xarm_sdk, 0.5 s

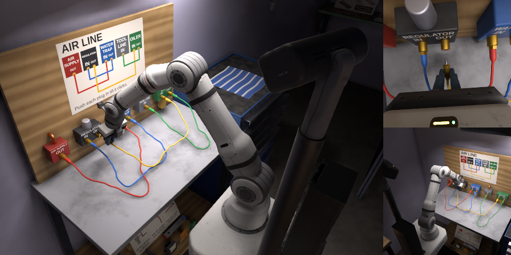R 681 58 133, 34 -1 -94, -2 -100 0, 13. Base. Camera -149 662 975, 45 -65 -61, -80 -60 5
arm.set_servo_cartesian([681.2, 58.0, 133.0, 179.9, -19.7, -1.0])
arm.set_gripper_position(97)
base.move(0.0, 0.0, 0.0)

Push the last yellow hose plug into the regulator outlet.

arm.set_servo_cartesian([709.6, 57.1, 133.7, 179.9, -18.3, -1.2])
arm.set_gripper_position(3)
